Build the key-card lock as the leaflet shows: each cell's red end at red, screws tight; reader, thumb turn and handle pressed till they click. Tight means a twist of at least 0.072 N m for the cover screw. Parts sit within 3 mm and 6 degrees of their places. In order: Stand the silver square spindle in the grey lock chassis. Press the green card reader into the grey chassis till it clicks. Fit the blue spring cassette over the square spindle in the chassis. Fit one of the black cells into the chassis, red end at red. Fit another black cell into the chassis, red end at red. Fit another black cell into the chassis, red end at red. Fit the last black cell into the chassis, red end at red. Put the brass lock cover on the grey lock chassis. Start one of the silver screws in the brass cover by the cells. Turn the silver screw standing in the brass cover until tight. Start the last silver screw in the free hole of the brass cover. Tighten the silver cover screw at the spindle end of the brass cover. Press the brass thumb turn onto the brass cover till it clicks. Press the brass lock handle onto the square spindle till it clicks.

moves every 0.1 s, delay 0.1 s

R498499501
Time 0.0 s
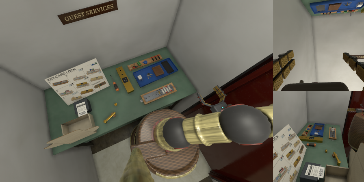C567 R622694333468507594405497468132e630584267

R498501501
R499507501e503511500
R499514501e502518500
R498521501e503525500
R498525501e505529500
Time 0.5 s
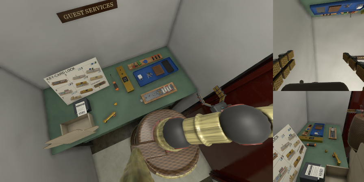C567 R622694333468507594405497468132e630584267

R499524501e504528500
R499522501e503526500
R498520501e502524500
R498520501e502524500
R499520501e502523500
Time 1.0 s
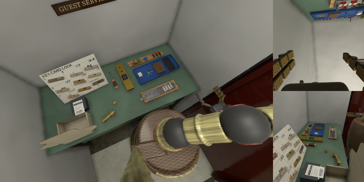C567 R622696333468507594405497468132e631585267

R499520501e503524500
R498519501e502522499
R498519501e502522499
R499518500e502521499
R499515500e501519499
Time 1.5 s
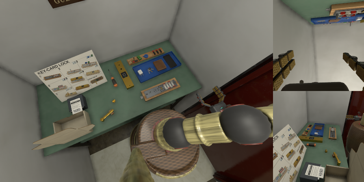C567 R622696333468507594405497468132e631585267

R499510501e499514499
hold
hold
hold
hold
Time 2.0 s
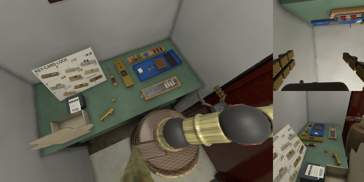C567 R623694333468507595405497468132e630585267

hold
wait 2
Re489504498
hold
Re477506497
hold
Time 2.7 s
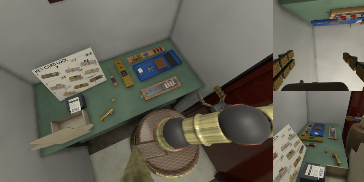C567 R623694333468507594405497468132e629585267

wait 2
R498498501500500499460
R498494501499500498460
R497489503498500496460
R493482512496500493500
R487480523494500490500
R481487536493500486460
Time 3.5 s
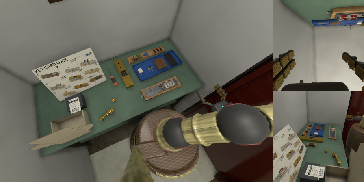C567 R621690335469512594405502468128e625578269

R476499544492499483460
R474508547492498483460
R474511545492498483460
R473513543492497482460
R472513542492496482460
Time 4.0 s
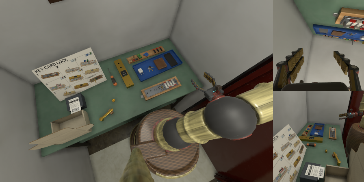C567 R611690356473533590409523464084e608564286

R470513541493495482460
R468511540493495483460
R466509538493494483465
R465507537493494483500
R462506535493493483500
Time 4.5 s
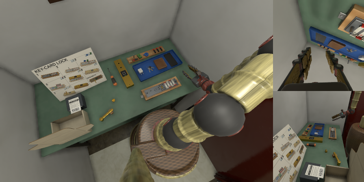C567 R596696377478552582424544452039e589558302

R460504533493492483500
R458502531493491484500
R457500529493491485500
R456499527493490485500
R454499525493489485500
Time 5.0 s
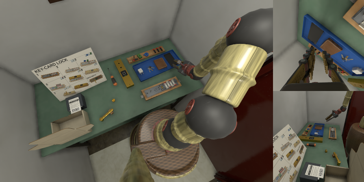C567 R576698394485568572447556436022e567554311

R453497524493488486500
R452497523492488487500
R452496523492488488500
R453496521492488489500
R461496517494490491500
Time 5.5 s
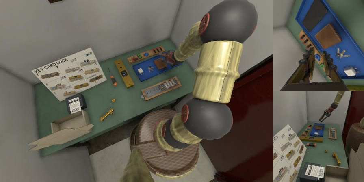C567 R553698408490581558477555420022e550551315

R470497512495492494500e487499511
R475497509496493496500e491502507
R476496509496493496500
R480496508496494496500
R485499506497496497500
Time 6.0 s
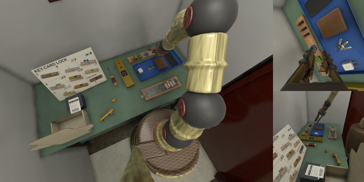C567 R537695416492587549496549413022e541549321

R489499504498497499500
R489496503498497499500
R490497502498497498500
R489497503498497498500
R489496504497498498500
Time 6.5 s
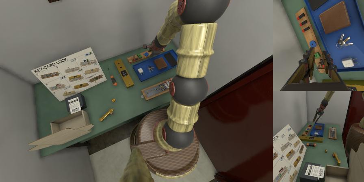C567 R531695418493589545503545411022e537546327

R489497504497498498500
R490496505497498497500
R489497504497498497500
R481496507493495497500
R470496510488492495500
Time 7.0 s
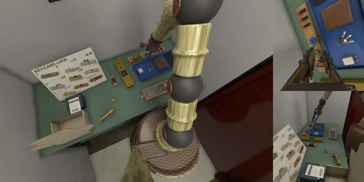C567 R527694420493591541508541409022e535547329

R464496515485491494500
R462498515484491495500
R462500514485491496500
R464502513487491497500
R467508511489491497500
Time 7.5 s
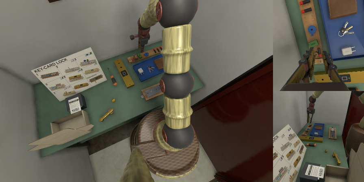C567 R509693428498599515525515404022e525557338

R472512510491492498500
R480516507494494499500
R487517504497495500500
R494513501499497500500
R498508500
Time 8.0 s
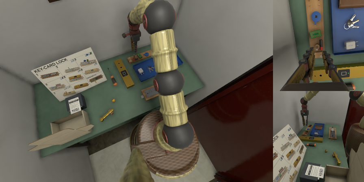C567 R498699432500600500537500407022e518572348

R499503499501499500500
hold
R499499499
hold
hold
hold
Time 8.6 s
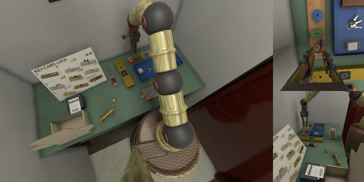C567 R497703433500600500539500408022e517573349

hold
R499498498
hold
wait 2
R499503499
R499508500
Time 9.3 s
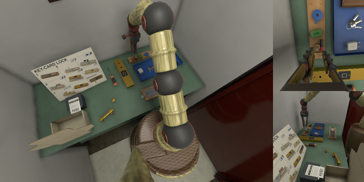C567 R497703433500600500539500408022e517573349

R500515501
R500520502500501500500
R500524502
R500525501
R500520500
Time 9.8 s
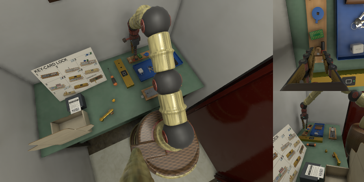C567 R497713434500600499539499408022e516579352

R499514499
R499508499
R499504499
hold
hold
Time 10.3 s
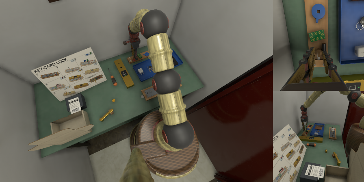C567 R497719434500600500539499408022e516583355

hold
R499499499500500500478
hold
hold
hold
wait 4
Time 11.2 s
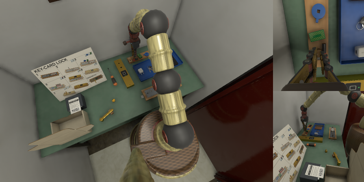C567 R497719434500600499539499408007e516583355

hold
hold
R499498498
R499496498
R499492499
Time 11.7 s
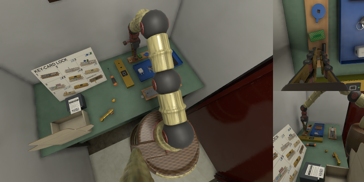C567 R497719434500600499539499408006e516583355

R500489499
R500483499
R499476499
R499473499
R499476499
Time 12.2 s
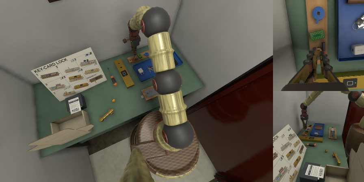C567 R497712434500600500539500408006e517579352

R499484498
R499492499
hold
hold
hold
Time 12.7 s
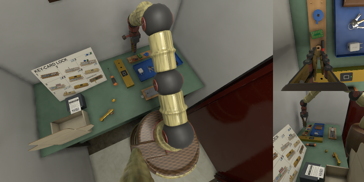C567 R497705434500600499539499408006e517575351

R500494498
R500487497502500500500
R503478492504500501500
R507473484507500502500
R514477473512500503500
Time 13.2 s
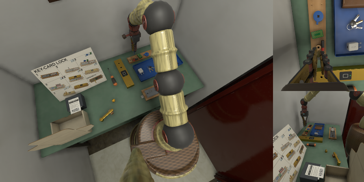C567 R498701433500600502539502408006e518571347

R520486463516500504500
R524497456517500504500
R525502455515500503500
R526505454509500500500
R526503454504500499500
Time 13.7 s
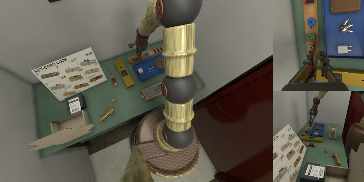C567 R508695415493596529538529412006e526548329

R525501454500501498500
R525500452498501498500
R525499452496500498500
R525499451495500498500
R525498452494500497500
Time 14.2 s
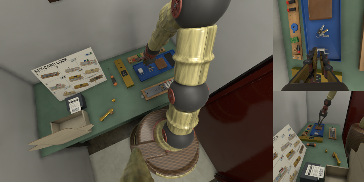C567 R520696393494595531538531413006e532539317

R525498452493500497500
R525497452489500497500
R525497453486500497500
R523500456485500497500
R520505462486500498500
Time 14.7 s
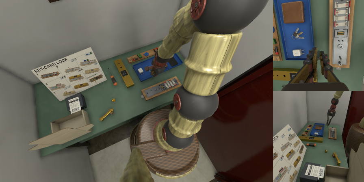C567 R534695368498598518539518410006e538533307

R515514470489500498500
R511519479493500499500
R506521488496500499500
R503518495
R500513498
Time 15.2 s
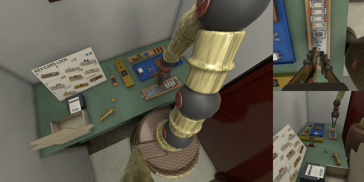C567 R542702351500600500539500408006e541536311

R499507499
hold
R499501499
hold
hold
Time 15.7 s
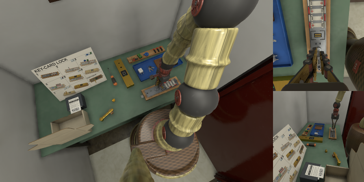C567 R543706351500600500539500408006e541538315

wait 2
R498501500
R498504500
R498507499
R499510499
R499511500
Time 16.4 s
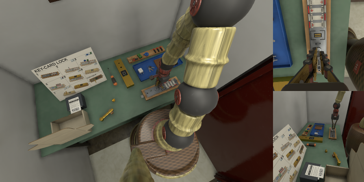C567 R543708351500600499539499408006e541539317

R499511500
R499510500
R499509500
R499507500
R499503500
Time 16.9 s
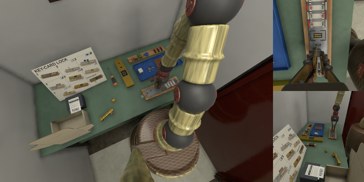C567 R543713351500600499539500408006e541543323

R500503500
hold
hold
R499503500500500499513
hold
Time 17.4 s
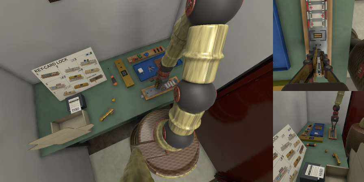C567 R543713351499600499539500408006e541543323

hold
hold
hold
hold
hold
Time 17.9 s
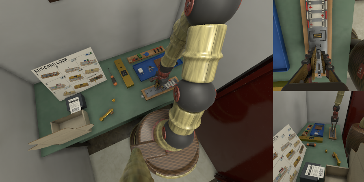C567 R543714351500600499539499408016e541544324

hold
R499497499
R499495499
R499488499
R499479499e504487477
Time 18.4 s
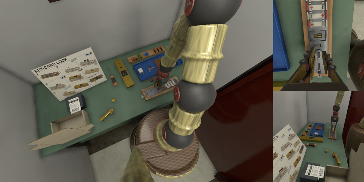C567 R543714351500600499539499408020e541543323

R499476499
R499479499
R499486500500500500500
hold
hold
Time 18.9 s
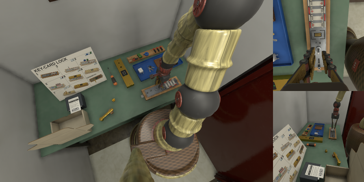C567 R543703351500600500539500408020e541536312

hold
hold
hold
hold
hold
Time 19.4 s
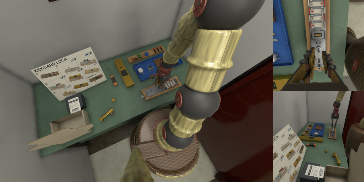C567 R543703351500600500539500408020e541536312

R498500500
hold
hold
R499499499
hold
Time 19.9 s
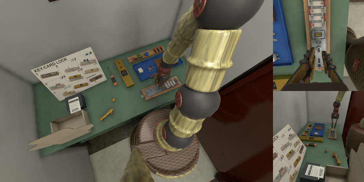C567 R542703351500600500539500408020e541537312

hold
R499495500500500500540
R498488502501500500540
R495479508502499500540
R492475517504499500540
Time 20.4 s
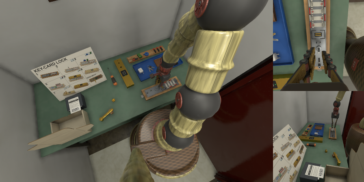C567 R542701351500600500539500408020e541535310

R487483532508498500540
R482494544513498501540
R479505550514497501534
R480509551514497501500
R479510552511497501500
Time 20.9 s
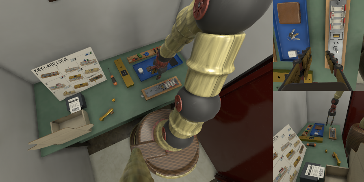C567 R536695369499599516542515411047e538534308

R479508551508497501500
R478506550507497501500
R477504550506497501500
R477502550505497500500
R477501550504497500500
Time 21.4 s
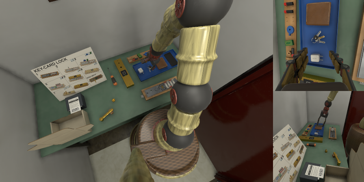C567 R526699395496595530547528416064e534543322

R477499550502497500500
R478498549498497500500
R478497548493497499500
R479498546488497498500
R481500542485497497500
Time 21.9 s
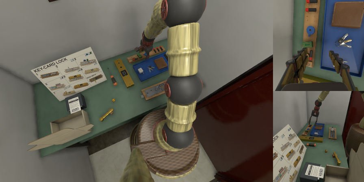C567 R516699422496596527551525418064e528553335

R484505535486498497500
R488513526488499498500
R491518518491499499500
R494520510495499499500
R497517505498499499500
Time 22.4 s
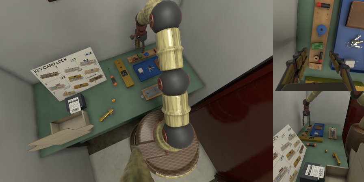C567 R509704438499600502555502416064e524575351

R499512501
R499507499
R499503499
R499501499500500500500
hold
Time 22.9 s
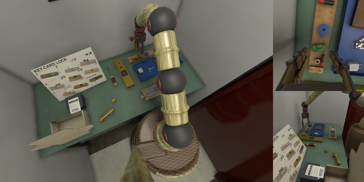C567 R508711440500600500556500417064e523581355

hold
hold
hold
R500498498
hold
hold
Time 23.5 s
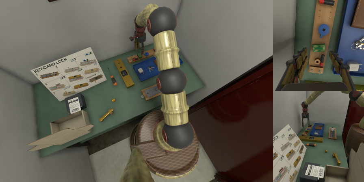C567 R509711440500600500556500417064e523581355

hold
R499503499
R499507498500499500500
R500514498
R500518499
R500522499
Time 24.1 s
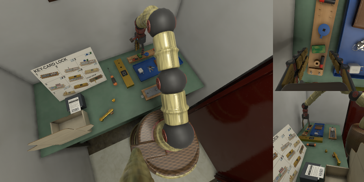C567 R509715440500600500556500417064e523583356

R500523499
R500520498
R499513499
R499506499
R499503498
